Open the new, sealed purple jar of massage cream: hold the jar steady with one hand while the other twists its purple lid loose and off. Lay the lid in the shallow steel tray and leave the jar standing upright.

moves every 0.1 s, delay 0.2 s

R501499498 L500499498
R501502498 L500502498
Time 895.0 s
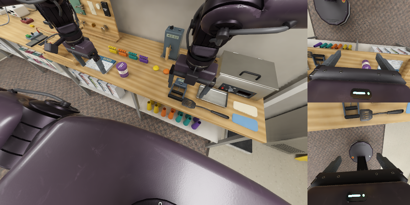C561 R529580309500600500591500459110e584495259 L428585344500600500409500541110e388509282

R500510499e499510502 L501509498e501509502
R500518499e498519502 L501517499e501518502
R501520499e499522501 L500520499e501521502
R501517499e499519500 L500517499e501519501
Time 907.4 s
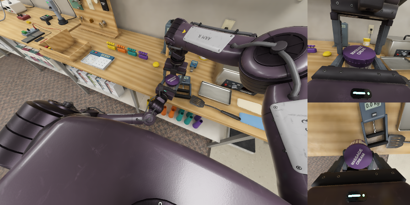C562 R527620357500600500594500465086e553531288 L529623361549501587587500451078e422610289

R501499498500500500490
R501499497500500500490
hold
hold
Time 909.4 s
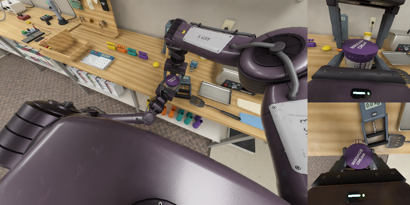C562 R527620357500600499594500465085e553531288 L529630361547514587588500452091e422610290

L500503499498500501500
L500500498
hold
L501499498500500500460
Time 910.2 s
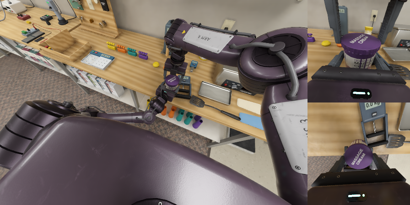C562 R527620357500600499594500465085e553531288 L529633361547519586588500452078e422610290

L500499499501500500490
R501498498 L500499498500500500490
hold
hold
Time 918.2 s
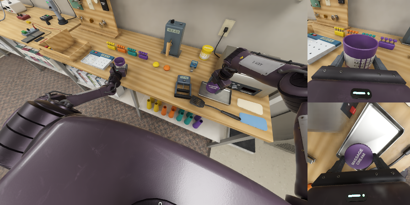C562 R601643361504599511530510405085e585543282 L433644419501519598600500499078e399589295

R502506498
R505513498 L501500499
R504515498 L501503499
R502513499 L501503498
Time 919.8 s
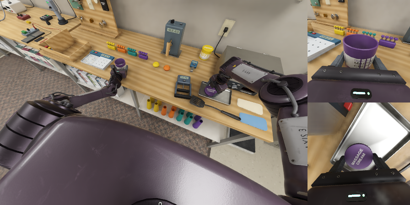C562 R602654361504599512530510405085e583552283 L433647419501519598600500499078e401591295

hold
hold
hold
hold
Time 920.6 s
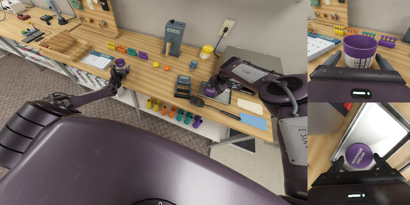C562 R602653361504599512530510405093e583551283 L433646418501519598600500499110e400591294

R504480490500501500500 L499492474
R508481480499506501500e518484490 L500490467
R512485470498511502462 L500488462
R515491464498515502500 L500486458
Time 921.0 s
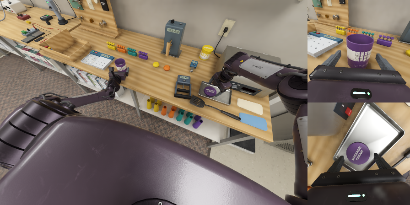C562 R604645357504599511526510404093e590543279 L433644407501519598600500499110e393586290

R516497460498518502500 L499484458
R516500459498519502500 L499486465
R516501459497519502500 L500490475
R516501460497519503500e525503474 L500494487
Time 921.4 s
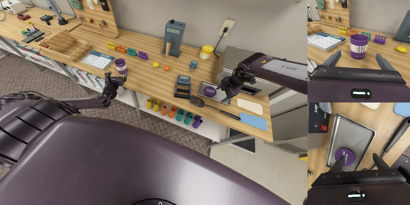C561 R611643341504600508500508400072e603537269 L432638390501519598600500499110e386575287

R516502460497519503500e524507473
R515502462497518502500e520504474
R513501467498518502500e517506476
R510500474498516502500e513509481
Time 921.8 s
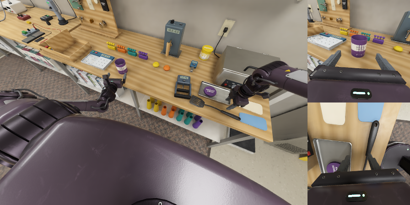C561 R618644324501600502471503404055e614537257 L432636387501519598600500499110e384573287

R507501481498512501500e508509488
R503500490499507501500e503503495
Re500501500
hold
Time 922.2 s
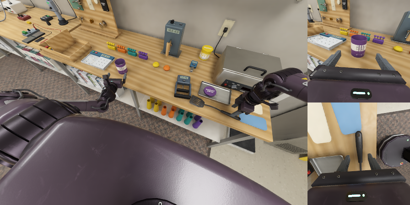C561 R621644316500600500454500411055e618540250 L432636388501519598600500499110e384573287

hold
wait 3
R500500500 L500500499
hold
hold
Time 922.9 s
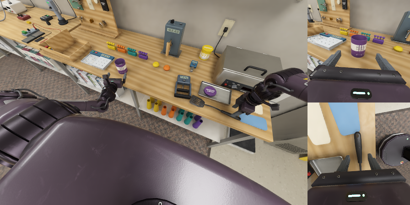C561 R621644316499600500454500411055e618540250 L432636388501519598600500499110e384573287

hold
R500508498
R500516498
R500520498500500499500
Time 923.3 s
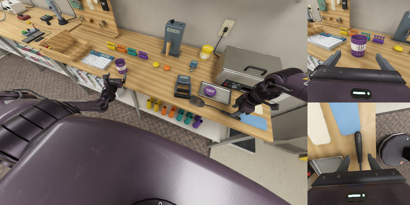C561 R621645317499600500454500411055e618541250 L432636388501519598600500499110e385573287

R500519499
R500516498500499500500
R500511498500499500500
R501505498
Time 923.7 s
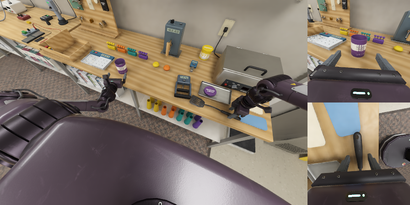C561 R621654316500600500454500411055e617545252 L432637388501519598600500499110e385573287

hold
hold
R499500499500500500460
R500500499500500500460
R500499499500500500460
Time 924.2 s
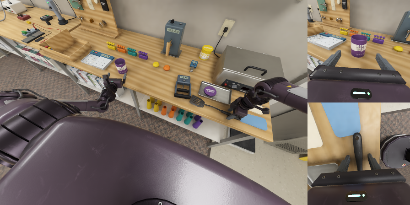C561 R621655316500600500454500411055e617546253 L432636388501519598600500499110e385573287

R500499499500500500460
R500499499500500500463
hold
hold
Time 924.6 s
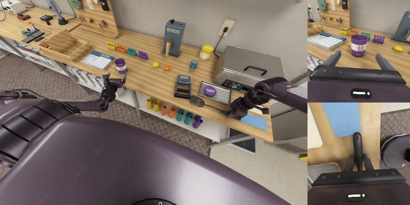C561 R621655316500600500455500411023e617546253 L432636388501519598600500499110e385573287

R497499500
R493499502500499500500
R488500504
R486500505501498500500
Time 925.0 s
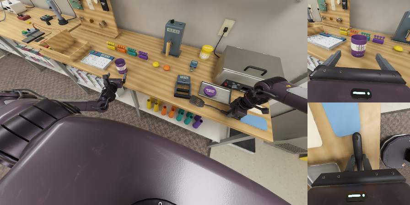C561 R620655317500600499455500411022e617546254 L432636388501519598600500499110e384573287

R485500506
R485500506500498500500
R488500505
R492500503500499500500
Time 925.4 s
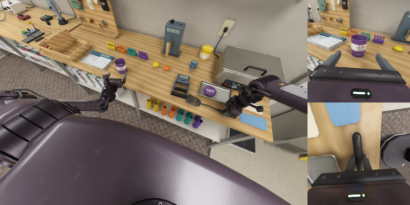C561 R614655320501600500457500410022e615546256 L432636388501519598600500499110e385573287

R496500501
hold
hold
R500500499500500500518
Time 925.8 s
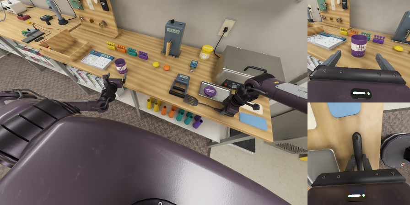C561 R611655321501600500458500409022e614546257 L432636388501519598600500499110e385573287

hold
hold
hold
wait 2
R500498498
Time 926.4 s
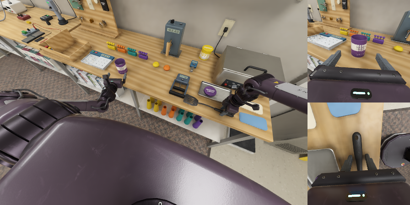C562 R611655321501600500458500409040e614546257 L432637388501519598600500499110e385573287

R500493498
R500487499500500500540
R500480498500500500540
R500474497500500500540
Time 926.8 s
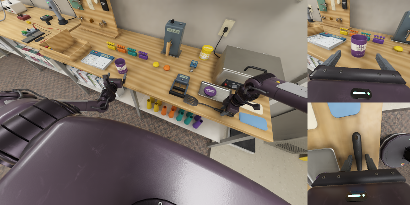C561 R611653321501600500458500409040e615545256 L432636388501519598600500499110e385573287

R499467495500500501540
R497462493500500501540
R496458490500500500539
R495458487
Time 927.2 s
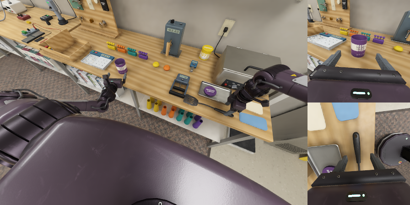C562 R610639319500600500458500409083e617537252 L432636388501519598600500499110e385573287

R495465487
R496475489
R498488494
R499497497
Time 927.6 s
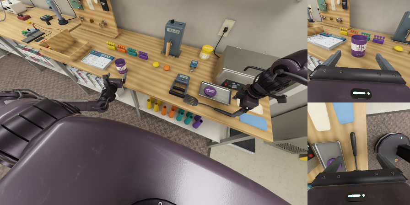C561 R608624314500600500458500409110e620531245 L432636388501519598600500499110e385573287

hold
R500499499
hold
hold
hold
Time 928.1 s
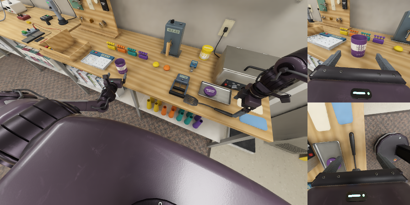C561 R608623314500600499458500409110e619530244 L432637388501519598600500499110e385573287

hold
hold
hold
hold
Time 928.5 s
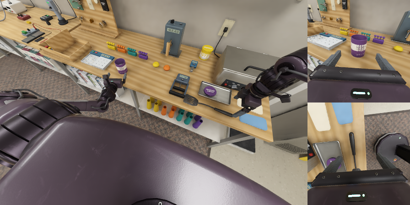C561 R608623314500600499458500409110e619530244 L432637388501519598600500499110e385573287

hold
hold
hold
hold
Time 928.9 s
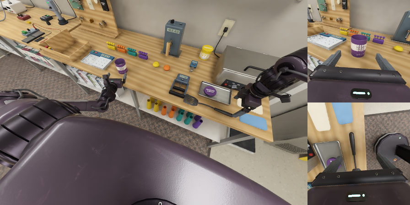C561 R608623314500600500458500409110e619530244 L432637388501519598600500499110e385573287

done
